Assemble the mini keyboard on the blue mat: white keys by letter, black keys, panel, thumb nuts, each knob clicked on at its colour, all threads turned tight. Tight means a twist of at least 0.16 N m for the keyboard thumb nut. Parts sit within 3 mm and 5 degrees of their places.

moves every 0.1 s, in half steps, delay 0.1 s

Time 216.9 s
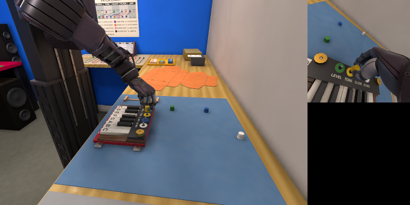C527 R492575388500600499592499461012t513527604i520552606m505552605r491536547l482535543e453497341

R496508501
R498508501i498492497r500501499
R500506503
R500508503
R500508503
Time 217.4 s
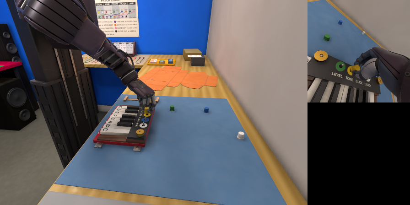C527 R492577388501600498592498461012t513527604i520551605m505551605r491536547l482535543e453499342

R500508503
hold
hold
hold
R498502501t501509498i499494498m500497499
R498504501t500503499i500498499m500499499
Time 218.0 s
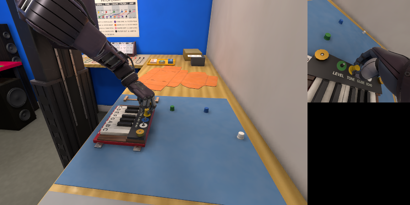C527 R492578388501600498592498461012t513527604i520551605m505551605r491536547l482535543e453500342

Rt500499500i500501500m500501500
R501496502t500497500i500503500m500503500
R501488502t500495500i500505500m500505500
R504482502503500500500t500494500i499507500m500506500r500499503l500500502
R510482500504500502500t500496500i500504500l500499503
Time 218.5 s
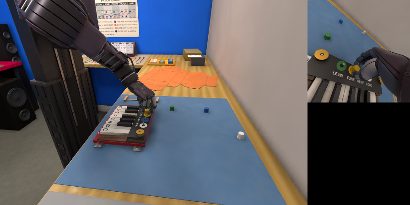C527 R492578388501600498592498461021t513523604i520556605m505556605r491536547l482535543e453499342

R518484497i500502500m500502500r500498506l500498505e500478497
R520490493r500500503l500499503e503482500
R520494493r500501503l500500502e503486500
R512498496r500500502l501500501
Rr500500502l501500501
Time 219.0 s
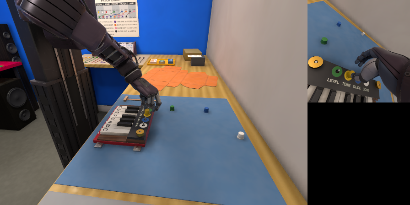C527 R496575386500600500592500461027t512520604i520559605m505559605r491535553l481533548e453495341

Rl500500501
R500500503r500499501l500500501
Rr500499501l500500501
R500502503
R500506503
R500514503
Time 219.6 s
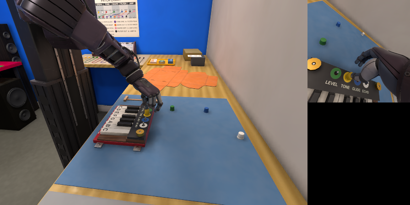C527 R496576386500600500592500461027t512520604i520559605m505559605r492534555l482533550e453496342

R500520503
R498524501
R500526500
R499526498
R500526497t502500501
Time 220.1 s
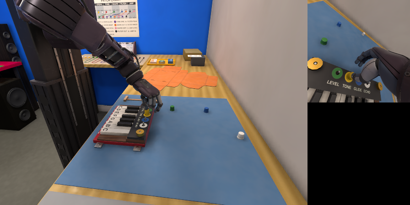C527 R496576387500600501592500461026t511521603i520559605m505559605r492534555l482533550e453496342

R500520497
R500512497t503499502
R500504500
R500496500t503499501
R500494500t503499501
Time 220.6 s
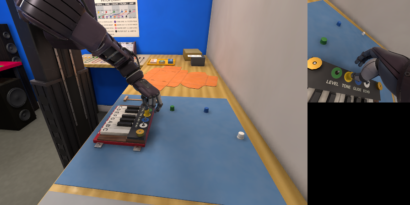C527 R496576386499600501592501461026t513520605i520559605m505559605r492534555l482533550e453496341

R500494503t502499500
Rt499500500
hold
Rt498500499
hold
R498496501
R501490504
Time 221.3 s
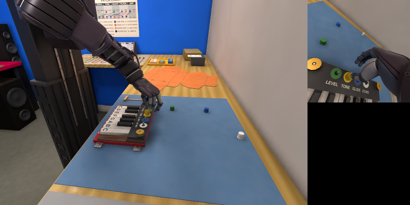C527 R496575386500600500592500461027t513520604i520559605m505559605r492534555l482533550e453496341

R509482513499496498500e510484507
R523478528499492498500e524480519
R542482551500486500500e539484533
R557488570500482500500e552494551
R566496583500478500500e559500563
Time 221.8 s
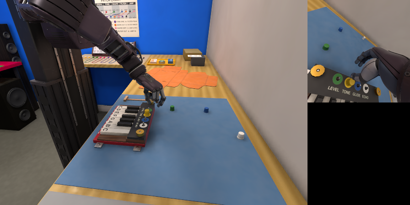C527 R502571393501600500594499467027t513520604i520559605m505559605r492534555l482533550e460493347

R567504585500476500500e556504566
R563522578500478500500e549520566
R555536568500480500500e538534559
R537542547e520544537
R518542524500494497500e504554519
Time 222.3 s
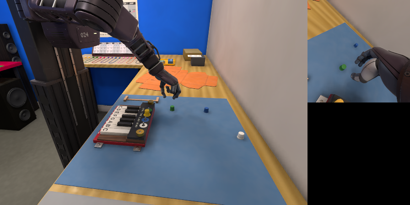C527 R518576411500600500599500485027t513520604i520559605m505559605r492534555l482533550e471498362

R503526508500498497500e495538504
hold
hold
hold
R500520503
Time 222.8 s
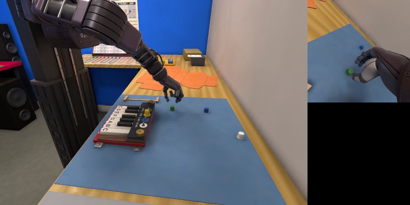C527 R519581413501600500599499487027t513520604i520559605m505559605r492534555l482533550e470503363

R500538503501500502500e495538506
R498542501e490548503
R498532501e490538500
R498518501e494524502
hold
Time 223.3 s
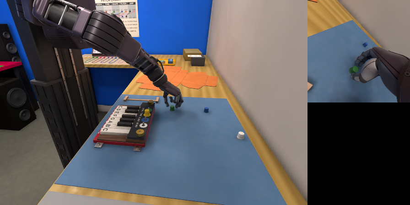C527 R519589413500600500599500487027t513520604i520559605m505559605r492534555l482533550e469511363

hold
hold
R498502501t500504500i500494500m500495500
R500504503
R500502503498500501500t500504500i500494500m500495500
R500500503t500504500i500494500m500495500
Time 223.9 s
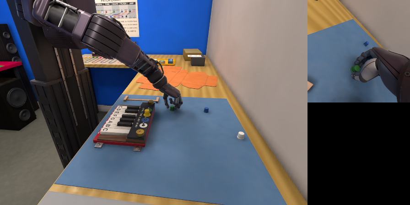C527 R519589413500600500599500487019t513523604i520554606m505554605r492534555l482533550e469512363

Ri500494500m500495500
Rt500499500i500494499m500495500
Rt500503499i499498499m500499499
Rt501509498i499497499m500499499r500500499l501500499
Rt502514496i499496498m499497498r500500497l501500498
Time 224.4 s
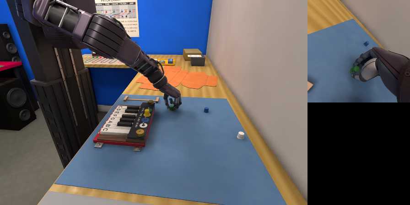C527 R519589413500600500599500487014t512523604i520549605m506550605r492534555l482533550e469511364

R498496501i499495498
R498478501t501512497i498493498m500494498l501500498
R497454500r500500498l500500498
R484428492r500500498e496450471
R466414481r500500498l500500498e486440458
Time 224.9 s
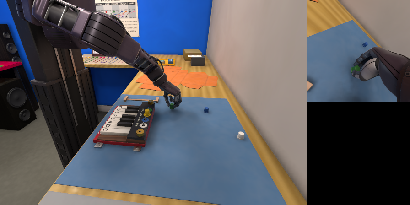C527 R518583413500600500599500487012t513526604i520550606m506551605r492534552l482533546e468506361

R439428465e469446441
R419454451r500500498l500501498e453462433
R407484442
R410504445500500500500
R429520458r500501498l500501499
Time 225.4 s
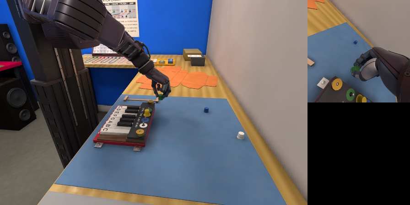C527 R501571402500600500599500487012t513525604i520550606m506551605r492534549l482534544e456499345

R454526474
R477520489
hold
hold
Rt500511497r500501500
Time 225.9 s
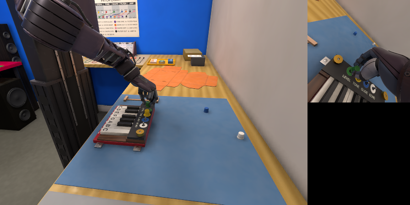C527 R493575397500600500599500487012t513525604i520550606m506551605r492535547l482535543e451502341

hold
hold
R501502504502500503500
R501506504
R502506503
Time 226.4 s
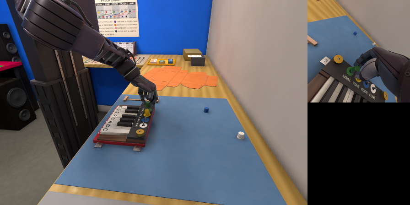C527 R493575397499600501599501487012t512525604i520549606m506551605r492536547l482535543e451502341

R500508503
R500508503
R500508503
R498512501e504500502
R498512501501500502500e501502502
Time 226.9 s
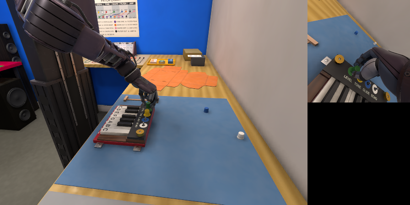C527 R493577397499600501599501487012t512525604i520549606m506550605r492536547l482535543e452503342

Re500500500
hold
Rt501508498i500496498m499496498
hold
Rt501507498
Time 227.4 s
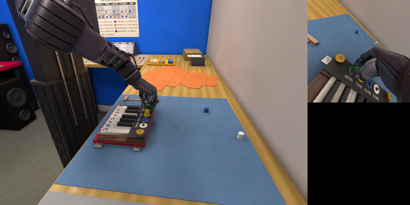C527 R493578397498600502599502487013t512525604i520549606m505551605r492536547l482535543e452503342

R500502503t500502500i499499500m500499500
R500504503t500499500i499501500m501501500
R500502503t500497500i500503500m501503500
R498496501t500495500i500505500m501505500
R500488500498500497500t500494500i500510500m500507500r500500501l500500501
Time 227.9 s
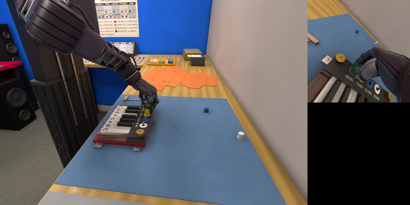C527 R493579397498600502599502487017t512523604i520551605m506553605r492536547l482535543e452503342

R503484500496500495500t500498500i500507500m500505500r500499505l500498504
R510482500r500500504l500499503
R517484500r500499502l501498503
R522490499i500499500r500498503l501499503
R520496500
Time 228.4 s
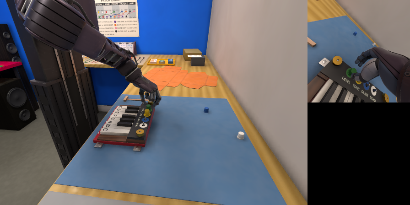C527 R496575397500600500599500487027t512520604i520559605m506559605r492535552l482533547e452501342

R514498499
Rr500500501l500500501
Rr500501501l500500501
hold
Rr500501501
R498502504
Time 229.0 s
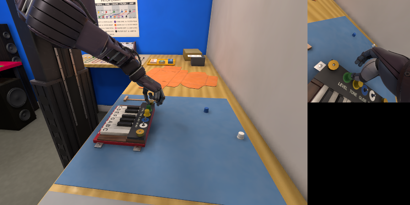C527 R498575396500600500599500487026t512520605i520558605m506559605r492534555l482532550e453501342

R497508502
R497514502498500501500
R498520501
R498524501
R500526500t501500500
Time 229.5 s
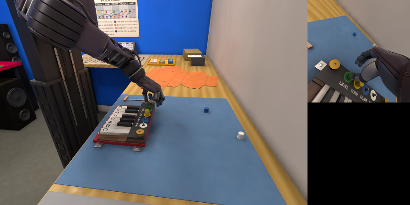C527 R497576397500600500599500487026t512521604i520558605m506559605r492534555l482532550e453502342

R502526499t501499501
Rt502499501
R500520500
R500512500e501504502
R500502500t503499502e500500500
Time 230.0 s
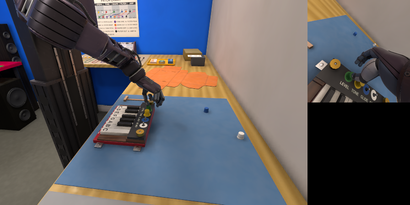C527 R497576397499600500599501487025t512521604i520558605m506559605r492534555l482532550e453501343

R500494500t503498502e499496498
R500492500e498496497
Rt501499500e499496498
R500496503t499500499
Rt498501499
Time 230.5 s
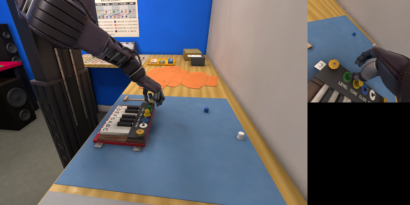C527 R498575396500600500599500487027t514519605i520558605m506559605r492534555l482532550e453500342

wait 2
R500504503
R500510503502500499500
R500518503
R498522501
R498526501
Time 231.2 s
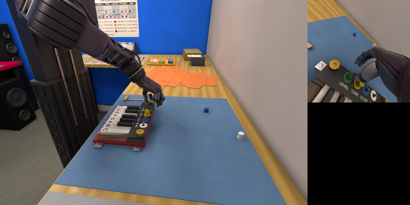C527 R498576397500600501599500487026t512520604i520558605m506559605r492534555l482532550e453502342

R500528500t501500501
Rt502499501
hold
R500516497t503498502
R500506497
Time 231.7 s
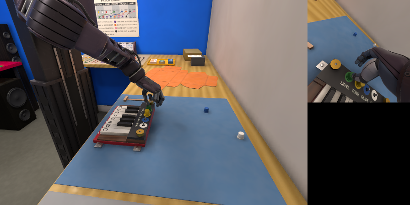C527 R497576397500600501599500487025t511521603i520558605m506559605r492534555l482532550e453502342

R502498499t503498502
R500494500e502490499
R498492501e501494502
R500494503t500500499e500496500
R500498503499500498500t499501499
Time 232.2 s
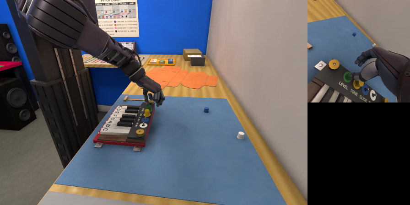C527 R498575396500600501599500487027t514519605i520558605m506559605r492534555l482532550e453500342

hold
Rt499500500
R500502503
R500506503
R500514500
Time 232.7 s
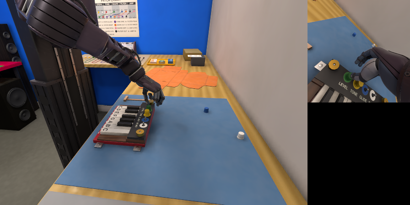C527 R498576396501600500599499487027t513520605i520558605m506559605r492534555l482532550e453501342

R500524500
R498528501
R498530501t500501500
R502532499
hold
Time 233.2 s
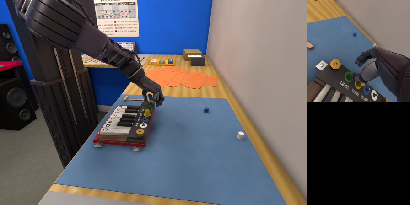C527 R497576397500600501599500487026t511521603i520558605m506559605r492534555l482532550e453502343

R502524496
R500512497
R500502497t502499502
R502494499
R500492500e503490500
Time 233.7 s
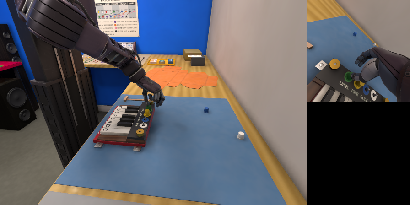C527 R498576396500600500599500487026t513520605i520558605m506559605r492534555l482532550e453501342

Re503492500
R500496503t499500500
Rt499501499
hold
hold
R500504503
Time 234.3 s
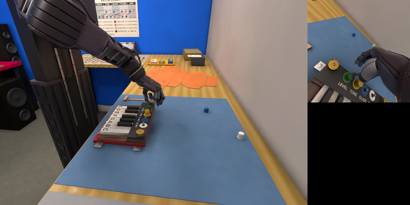C527 R498575396501600500599499487026t513521604i520558605m506559605r492534555l482532550e453500342

R500510503
R500522503
R498528501
R497532500498502501500
R499534498
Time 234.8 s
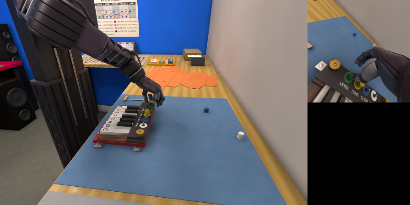C527 R497576397501600500599499487024t511522603i520558605m506559605r492534555l482532550e453502342

Rt502498502
R503530498t502497502
R503518498t503496503
R502506496
R500498497499500498500t503496503
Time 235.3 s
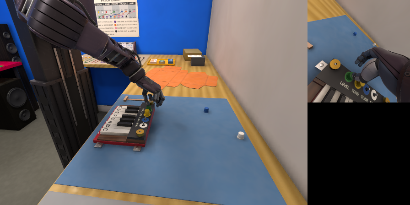C527 R498576396499600500599501486025t512521604i520558605m506559605r492534555l482532550e453501342

R500494500
R500492503
Rt500499500
Rt499501499
Rt499502498
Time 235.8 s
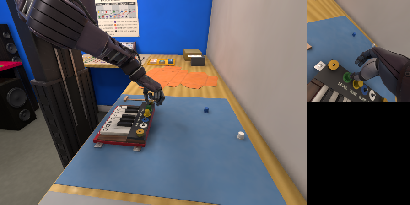C527 R498575396500600500599500486027t513520605i520558605m506559605r492534555l482532550e453501342

hold
R498498501
R498494501e503488500
R505488504
R518480507
R537480510
R559484513
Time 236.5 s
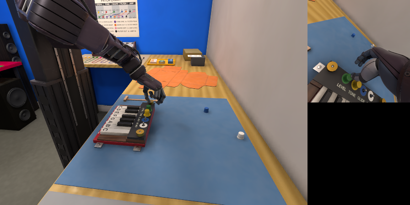C527 R500572397500600500599500486026t513520604i520558605m506559605r492534555l482532550e455498343

R565492514
R558496514
R537500510
hold
hold
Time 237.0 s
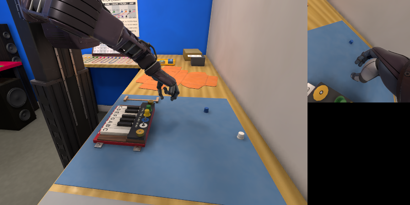C527 R513571399500600500599500486026t513520604i520558605m506559605r492534555l482532550e460497348

hold
hold
hold
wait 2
B503503500
B513510500
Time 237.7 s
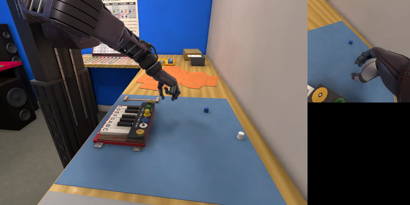C527 R513571399500600500599500486026t513520604i520558605m506559605r492534555l482532550e461497348

B527519501
B538527501
B542530501
R504502502501500502500 B539529501
B531522501
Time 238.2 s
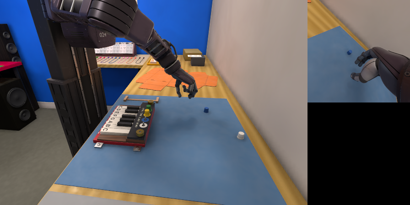C527 R538571405499600500599501487026t513520604i520558605m506559605r492534555l482532550e483497354

B518513500
hold
hold
hold
hold
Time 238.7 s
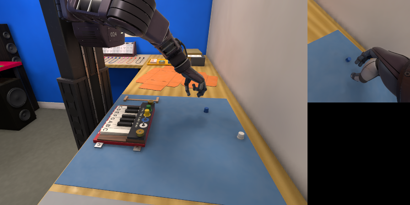C527 R539570406500600500599500487026t513520604i520558605m506559605r492534555l482532550e488497354

hold
hold
hold
hold
R520498507
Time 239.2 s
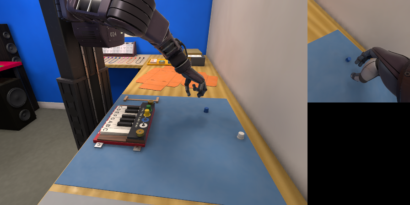C527 R540571406500600500599500487026t513520604i520558605m506559605r492534555l482532550e488497355

R547502510
R571516515
R577534513
R555544511e528528542
R528546507499500498500
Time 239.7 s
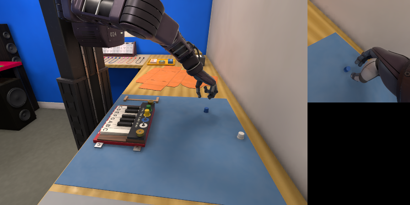C527 R555576408499600500599501487026t513520604i520558605m506559605r492534555l482532550e494501363

R507530502
hold
R498500501
hold
hold
R500512503
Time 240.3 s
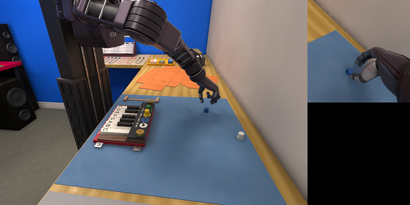C527 R556580408500600500599500487026t513520604i520558605m506559605r492534555l482532550e495504365

R500524503
R500532503
R501534502
R500528503
R500520503
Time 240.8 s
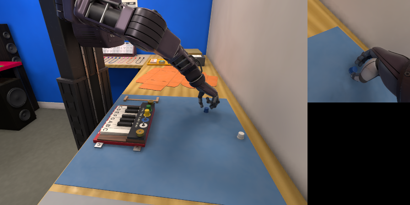C527 R556588408500600500599500487026t513520604i520558605m506559605r492534555l482532550e495509367

hold
R498502501
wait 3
R500500503t499504500i500495500m500495500
R500502503
Rt500504500i500494500m500495500
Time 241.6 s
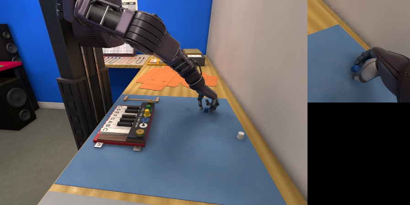C527 R556589408500600500599500487022t513522604i520556606m506557605r492534555l482532550e495510367

Rt500504500i500494500m500495500
Ri500494500m500495500
Rt500499500i500494500m500495500
Rt500503499i499498499m499499499
Rt501509498i499497498m499498498r500500499l500501499
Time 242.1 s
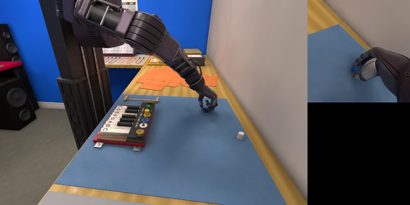C527 R556589408500600500599500487015t512523605i520549606m506551606r492534555l482532550e495510367

Rt502514496i499497498m499497498r500500497l501500498
R500496503t502509498i499497499m500497499l501500498
R498476501t501507498i499496499l501500498
R493452498500498500500r500500498l500500498e501462484
R472432488500494500500r499500498l500500498e486444461
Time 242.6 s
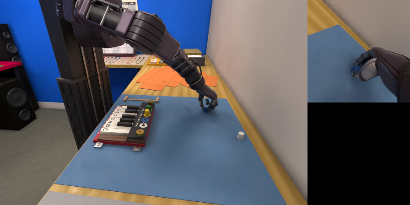C527 R555585408500600500599500487013t513526604i520550606m505551605r492534552l483533547e495507365

R443424477500488500500e469434441
R417436464500482500500t501508498r500500498l500500498e444448424
R400454459500476500500t501509498i499495498m500496498r500500498e429456420
R391474453498474501500t501510497i499494498m500495498r500501498l500501498e415472421
R387486454500474503500t501511497r500501498e406478425
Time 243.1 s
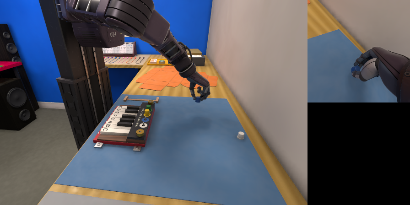C527 R539572400501600500600499500013t513526604i520550605m505551605r492534549l482533545e481495348

R387494454501474502500
R387498454501474502500r500501499l500501499e380502437
R389502453500474500500e365512445
R389504453498474501500e354516456
R391508456500476503500e346518469
